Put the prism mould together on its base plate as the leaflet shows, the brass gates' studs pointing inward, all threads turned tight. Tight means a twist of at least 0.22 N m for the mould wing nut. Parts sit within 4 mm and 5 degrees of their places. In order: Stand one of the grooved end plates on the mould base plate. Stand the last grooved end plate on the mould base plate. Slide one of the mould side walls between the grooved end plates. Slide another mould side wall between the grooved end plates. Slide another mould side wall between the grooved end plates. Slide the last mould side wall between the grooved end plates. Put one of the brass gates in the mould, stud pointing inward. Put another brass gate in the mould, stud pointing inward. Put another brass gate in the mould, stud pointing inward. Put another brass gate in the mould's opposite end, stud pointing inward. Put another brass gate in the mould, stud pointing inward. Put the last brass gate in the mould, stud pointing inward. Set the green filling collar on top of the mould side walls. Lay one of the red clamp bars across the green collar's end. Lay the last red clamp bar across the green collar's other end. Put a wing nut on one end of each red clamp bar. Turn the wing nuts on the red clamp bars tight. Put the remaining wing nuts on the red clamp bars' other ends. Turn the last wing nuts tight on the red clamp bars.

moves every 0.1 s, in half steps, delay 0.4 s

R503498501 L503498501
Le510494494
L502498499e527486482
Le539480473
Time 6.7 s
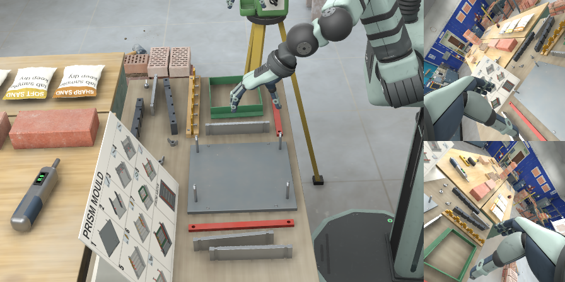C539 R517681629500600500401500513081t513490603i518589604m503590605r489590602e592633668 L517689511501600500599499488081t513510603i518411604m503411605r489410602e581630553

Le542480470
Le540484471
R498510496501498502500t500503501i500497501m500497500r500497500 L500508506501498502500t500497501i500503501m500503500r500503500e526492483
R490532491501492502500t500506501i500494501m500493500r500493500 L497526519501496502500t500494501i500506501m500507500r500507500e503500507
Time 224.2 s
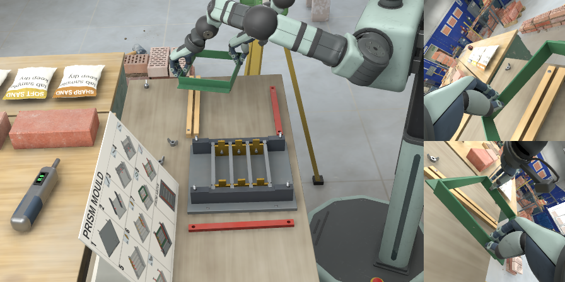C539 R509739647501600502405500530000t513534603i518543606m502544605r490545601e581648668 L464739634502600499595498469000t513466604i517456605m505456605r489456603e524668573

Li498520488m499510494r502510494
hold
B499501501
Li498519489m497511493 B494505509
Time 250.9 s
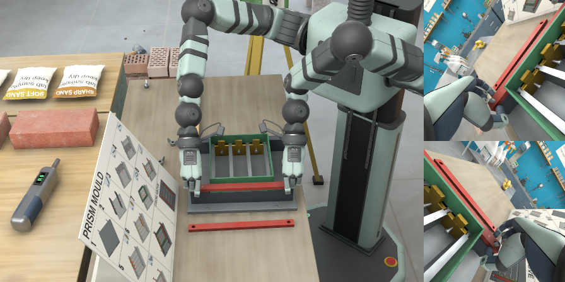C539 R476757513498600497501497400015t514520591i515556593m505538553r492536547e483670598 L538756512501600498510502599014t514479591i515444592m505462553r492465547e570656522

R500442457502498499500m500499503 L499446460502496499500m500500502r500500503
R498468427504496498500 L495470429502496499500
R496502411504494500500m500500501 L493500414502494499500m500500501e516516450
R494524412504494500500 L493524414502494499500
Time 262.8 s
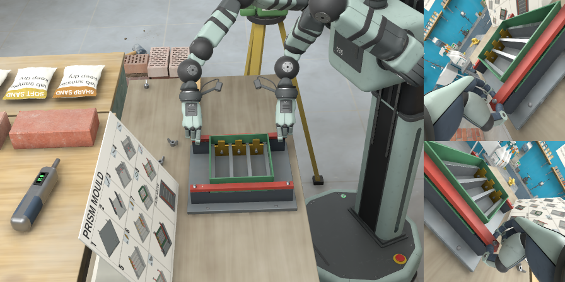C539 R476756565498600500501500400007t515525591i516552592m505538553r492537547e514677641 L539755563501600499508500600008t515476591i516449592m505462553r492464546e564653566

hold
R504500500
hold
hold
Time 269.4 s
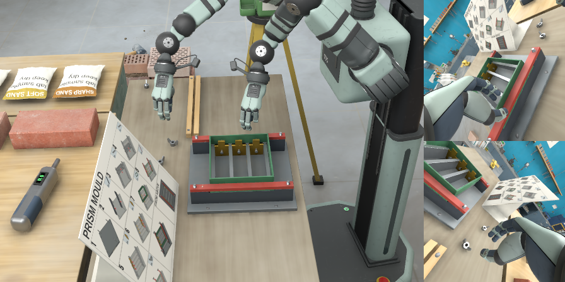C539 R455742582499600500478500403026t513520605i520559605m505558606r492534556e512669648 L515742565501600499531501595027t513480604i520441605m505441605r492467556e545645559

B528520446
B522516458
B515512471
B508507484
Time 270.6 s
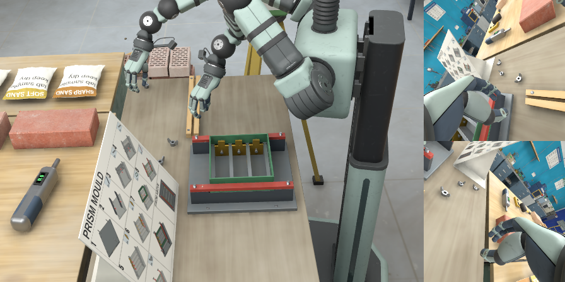C539 R431741620498600501442500418026t513520605i520559605m505558606r492534556e509669658 L481742581500600499565501576027t513480604i520441605m505441605r492467556e508645563

hold
hold
R511506485 L481500484500494500500
R520514470500498500500 L459500467500488500500
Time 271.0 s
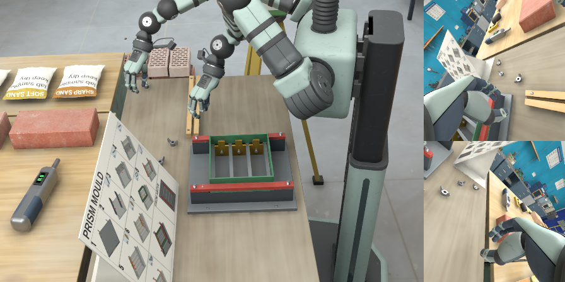C539 R431742620499600501442500418026t513520605i520559605m505558606r492534556e509669658 L480742581500600499565501576027t513480604i520441605m505441605r492467556e508645563

R529520454500496500500 L437500450500482500500
R535524443500494500500 L422498441501478502500
R543528435500494500500 L414498433499476503500
R546528434500496500500 L412498432499474503500
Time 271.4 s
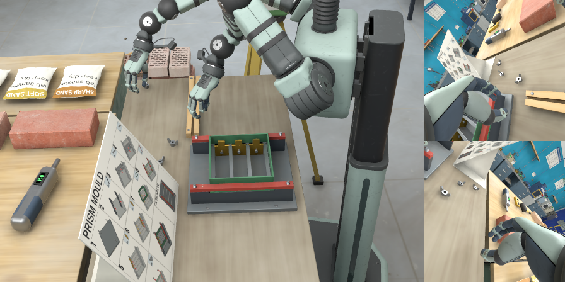C539 R432742619499600501442500418026t513520605i520559605m505558606r492534556e509669658 L479742580500600499564501577027t513480604i520441605m505441605r492467556e507645562

R546526434500496500500 L413498434498474501500
R546524432502494499500 L413500434499474503500
R547522429502494499500 L414504433499476503500
R547520429500494500500 L418514436501476502500
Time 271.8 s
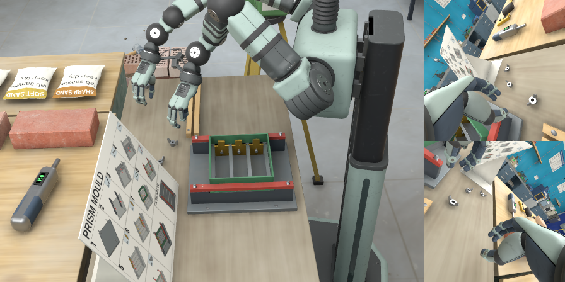C539 R438748608499600500445500416026t513520605i520559605m505558606r492534556e509668656 L463742569500600499551501586027t513480604i520441605m505441605r492467556e501647556

R543516437500494500500 L431538448501480502500
R539514443 L449560460498484501500
R529512460500496500500 L471562477
R520510475 L491550493499498503500
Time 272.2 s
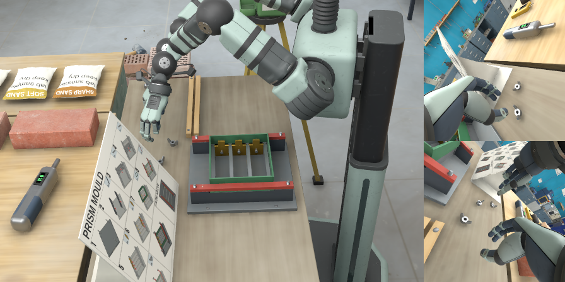C539 R448753593499600501449501414026t513520605i520559605m505558606r492534556e507667650 L444742556500600499534501594027t513480604i520441605m505441605r492467556e494653553

R514506488 L502528499
hold
R503498501
hold
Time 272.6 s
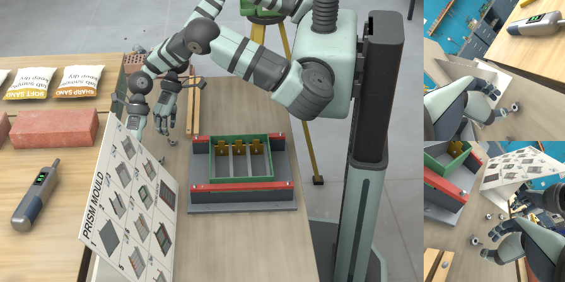C539 R455757581499600502452501413026t513520605i520559605m505558606r492534556e506667645 L432753547501600499522501597027t513480604i520441605m505441605r492467556e486666553

hold
hold
L503498501
R502498504
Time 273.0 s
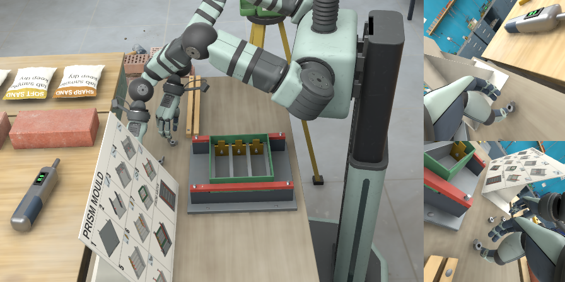C539 R456758580499600501452501412026t513520605i520559605m505558606r492534556e506668644 L432757547500600498522502597027t513480604i520441605m505441605r492467556e485668553

L503498501
L503498501
L503498501
hold
R504510498 L504508500500498500500
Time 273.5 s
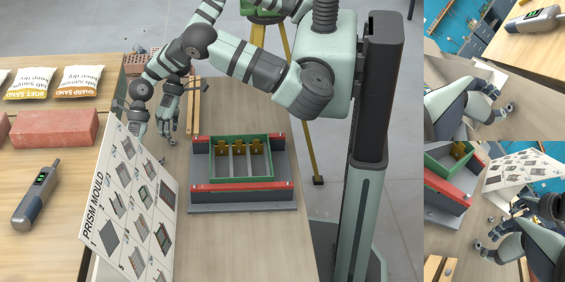C539 R456758580499600501452501412026t513520605i520559605m505558606r492534556e506668644 L432757547500600498522502597027t513480604i520441605m505441605r492467556e485668553

R504530498500498500500e487530501 L508528503502498499500
R504542498500496500500 L508540503501498497500
R502542499 L503540503
R502528499 L503528501
R502512499 L504512498
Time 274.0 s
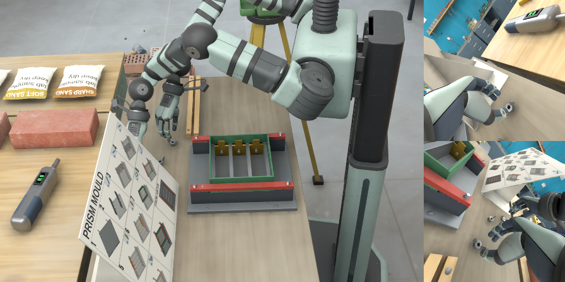C539 R456758580499600501452501412026t513520605i520559605m505558606r492534556e506668644 L432757547500600498522502598027t513480604i520441605m505441605r492467556e485669554

hold
hold
R503498501t500504500i500496500m500496500 Lt500497501i500503501m500504500
Rt500506500i500495500m500494500 Lt500496501i500504501m500505500
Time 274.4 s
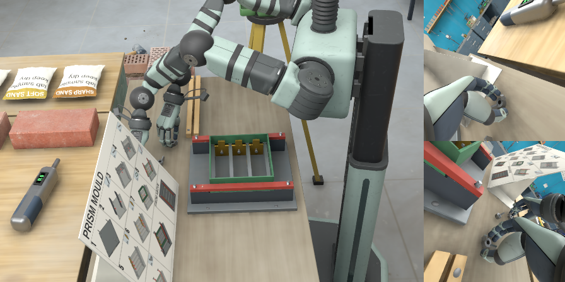C539 R456766580499600501454501411026t513520605i520559605m505558606r492534556e503674643 L433765548501600499521501598027t513480604i520441605m505441605r492467556e483674555

Ri500495500 Lt500496500i500505500m500506500
Rt500505500i500495500m500494500 Lt500494500i499507500m500506500
Rt500505500i500495500m500494500 Lt500494500i500507500m500506500
Rt500503500m500494500 Li500507500m500506500
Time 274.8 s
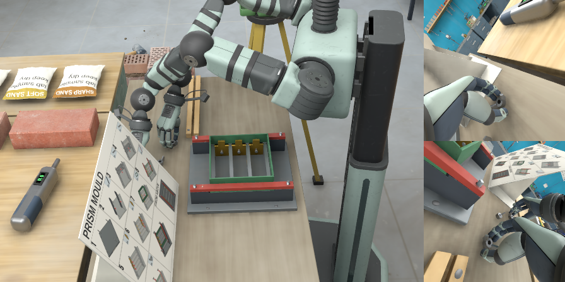C539 R456767579499600501454501411025t513521605i520558605m505558606r492534556e503675643 L433766548501600499521501598026t513480604i520442605m505442606r492467556e483675554

Rt500500499i500500499m500494499 Lt500498499i500503499m500502499
Rt500505499i500497499m500498499r500500499 Lt500493498i499504498m500503498r500500499
Rt501511497i499495498m500499498r500500498 Lt501488496i498505498m500504497r500500497
Rt501513496i499493498m500499498r500500497 Lt501486496m500505498
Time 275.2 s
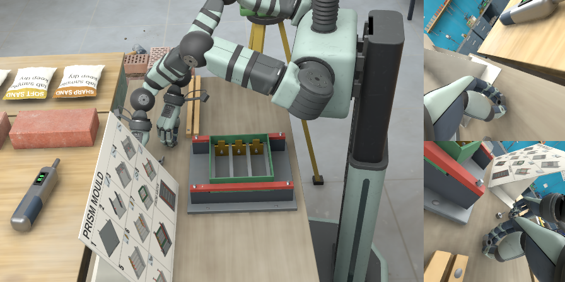C539 R456767580499600501454501411014t513526605i520553606m505551606r492534556e503675643 L433766548501600499521501598015t513475605i520448606m505448606r492467556e483675554

Rm500498498 Li499506498
Rt501510497i499492498m500497499r500500498 Li499508497m499506498r500500498
Rr500500498 Lr500500498
Rr500500498
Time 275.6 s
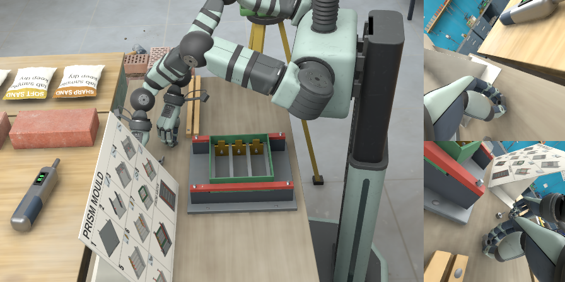C539 R456767580499600501454501411010t513526605i520552605m505547605r492534555e503675643 L433766548501600499521501598012t513475605i520450606m505450605r492467555e483675554

Lr500500498
R503490501t502510497r500500498 L502490499
R503476501 L502476499m500505498r500500498
R503454501 L504454500
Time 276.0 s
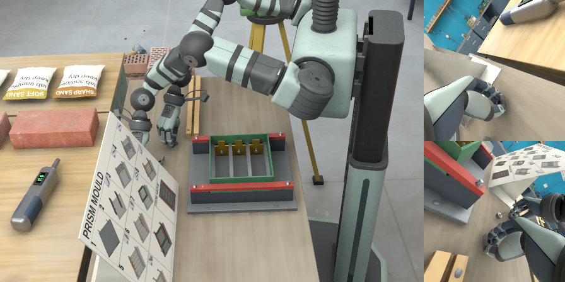C539 R456767580499600501454501411008t512529604i521552606m505547605r492534553e503675643 L433766548501600499521501598010t513473605i520450606m505451605r492466552e483675554

R504432505r500501498 L508432503500502500500
R508416514500498500500 L515418511500508500500t502488496r500499499
R514410529499494498500 L527412524500516500500
R519422551500488500500 L541424537500524500500
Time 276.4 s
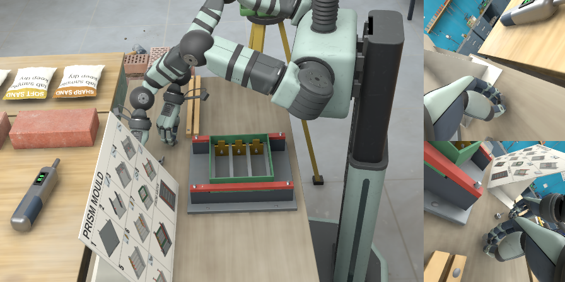C539 R456766580499600501454501411008t512528604i521552606m505547605r492534550e504673643 L433765548501600499521501598010t513473605i520450606m505451605r492466550e484673554

R525444572500482500500t503510497r500501499 L550448549500530500500r500499499
R530468589500480500500e536484572 L557474555500534500500
R531486597500478500500 L558490556500536500500
R533498597500478500500t502511497i498491497 L557498555500536500500
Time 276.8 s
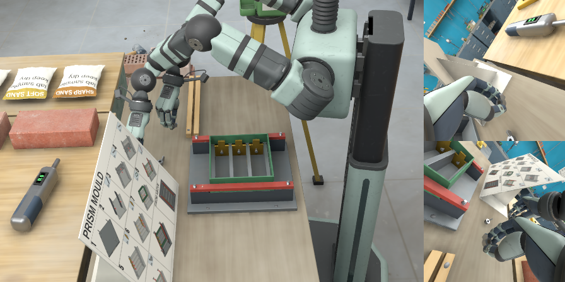C539 R457749583499600501455501411008t512528604i521552606m505547605r492535548e509662647 L435748550501600499527501596010t513473605i520450606m505451605r492466548e489660553

R533500597500478500500 L559498554500536500500r499499499
R534500594499478498500 L560498551502534499500
R535498591501478497500t502508498i498492498m500499500 L556498548502532499500
R528498579502482499500 L547500541500528500500e513490510
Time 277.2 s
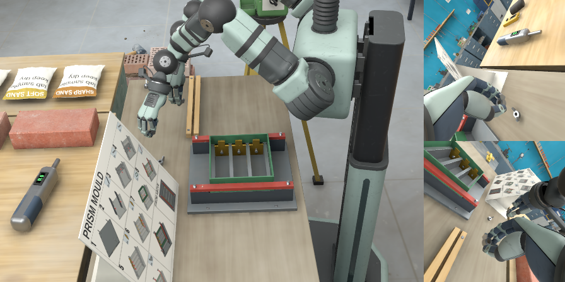C539 R463741600499600501468500405008t513528604i521552606m505547605r492536547e517657661 L446741560500600499549501587010t513473604i520450606m505451605r492465548e497650553

R522498558500486500500t502509497 L537500532500522500500
R513500536500492500500t502509497i499492497 L523500519501514497500
R505500513502496499500
L504498498500502500500
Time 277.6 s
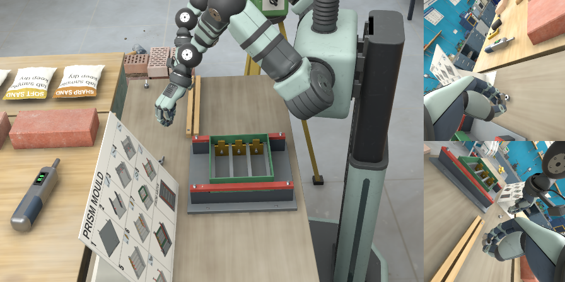C539 R470741620499600500484500401009t513528605i520552606m505547605r492536547e526655673 L458741571500600499570501572010t513473604i520450606m505451605r491464547e503645555

hold
hold
hold
L501500497
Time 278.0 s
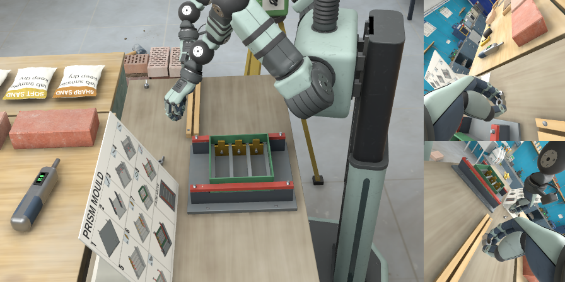C539 R473741629499600500491500400009t513528604i520552606m505547605r492536547e529655677 L463741576501600498577501563010t513473604i520450606m505451605r491464547e505644556

R503498497
hold
hold
hold
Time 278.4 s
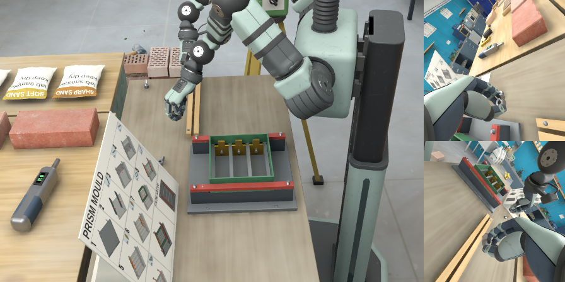C539 R473741629499600500491500400009t513528604i520552606m505547605r492536547e529655677 L463741576500600498578501563010t513473604i520450606m505451605r491464547e505644557

Lt500488497 B499503503
B495514511
B489528521
B483541531
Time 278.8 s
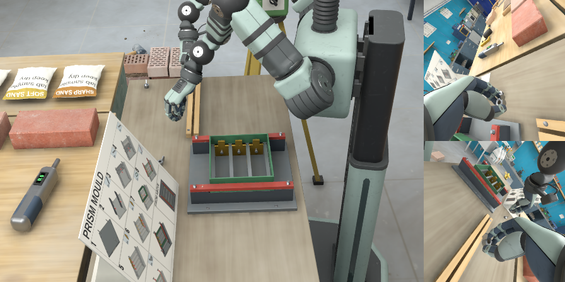C539 R473741629499600500491500400009t513528604i520552606m505547605r492536547e529655676 L463741576500600498578501563010t513473604i520450606m505451605r491464547e505644557

B479549539
B478554542
B478552541
B480547537
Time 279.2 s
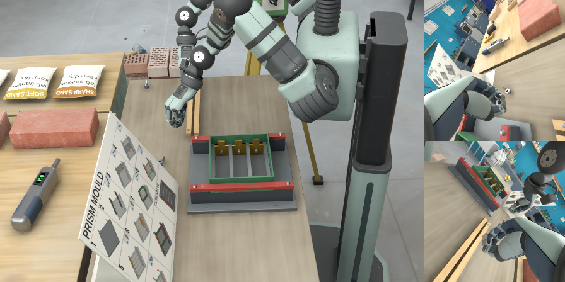C539 R472741617499600499495499400009t513528604i520552606m505547605r492536547e527655669 L464741564500600498575501566010t513474605i520450605m505451605r491464547e506644548

B485536529
B491523518
B496510508
hold
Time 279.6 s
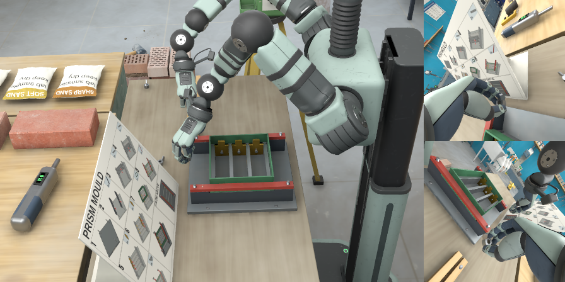C539 R473741582499600501506501400009t513528604i520552606m505547605r492536547e521654639 L471741529500600499567501574010t513474605i520450605m505451605r491464547e515644517

hold
Lt501487496
hold
hold
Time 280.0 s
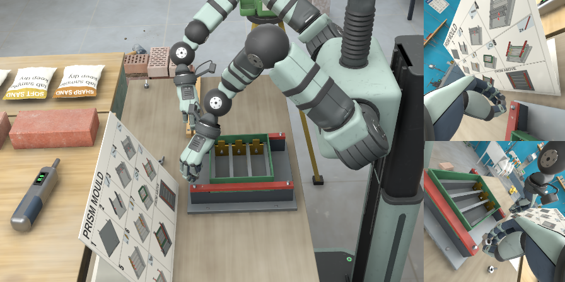C539 R475741564499600501512501401009t513528604i520552606m505547605r492536547e520655624 L477741511500600499563501578010t513474605i520450605m505451605r491464547e521644501

hold
hold
hold
hold
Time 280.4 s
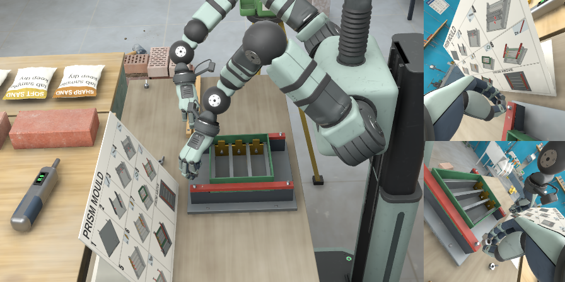C539 R475741566499600500512500401009t513528604i520552606m505547605r492536547e520655624 L476741512501600498563501578010t513473605i520450605m505451605r491464547e521644502

R504500498 L504502498
R503514497498500501500t501508498m501500500 L505512496498500501500
R502530495496500500500 L507524497496500502500
R500532496 L506528498496500502500
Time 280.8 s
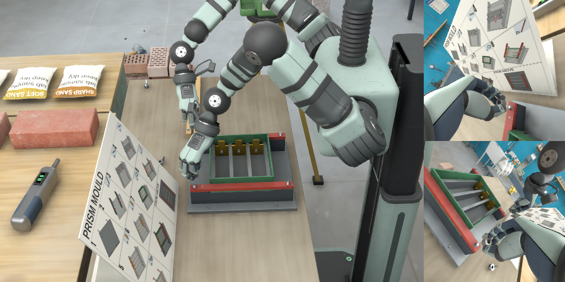C539 R475741566499600500512500401009t513528604i520552606m505547605r492536547e520655624 L476741512501600498563501578010t513473605i520450605m505451605r491464547e521644502

R501524497497500499500 L504522498
R504512498 L504512498
hold
hold
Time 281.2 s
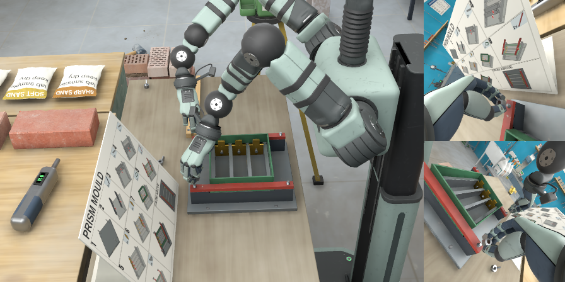C539 R475745565500600498512498401009t513528605i520551606m506547605r492536547e518657624 L477744512500600497563503578010t513473605i520450605m505451605r491464547e520646503

hold
hold
hold
L501498497
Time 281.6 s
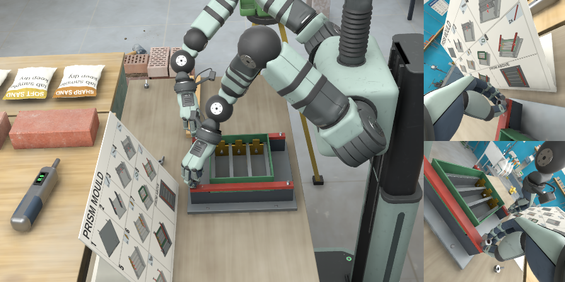C539 R475748565500600497512497401009t513528605i520551606m506547605r492536547e517659624 L477747512500600496563503578010t513473605i520450605m505451605r491464547e518648505

L502500495
Rt503509498m499500500
hold
hold
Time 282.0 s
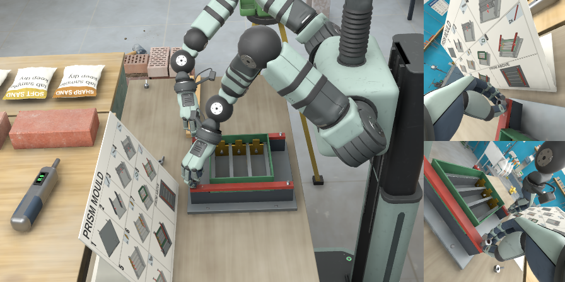C539 R475748565500600497512497401009t513528605i520551606m506547605r492536547e517659624 L477747512500600496563503578010t513473605i520450605m505451605r491464547e518648505

R501500497 L502498499501500502500
R501502497501500502500 L501500497
R501504497 L503504497
R503506497 L503508497
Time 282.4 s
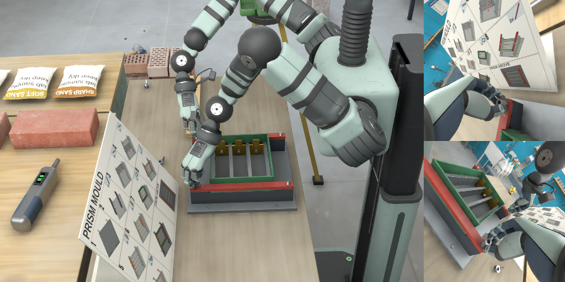C539 R475748565500600497512497401009t514528605i521552606m505547605r492536547e517659624 L477747511500600496563503578010t513473605i520450605m505451605r491464547e518648504

R503508497 L502508499
R502506499 L502508499
Rt502510497
Rt502511496i498491497m500499499
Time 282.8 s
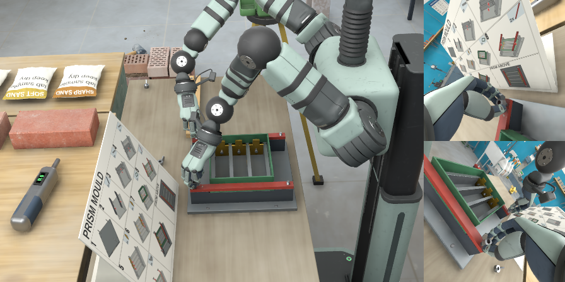C539 R475748565499600498512498401009t514528605i521552606m505547605r492536547e517659624 L477747511499600496563504578010t513473605i520450605m505451605r491464547e518648504

Rt502513496m500498499
Lt503487496
Rt503512496m500499500
L503506501
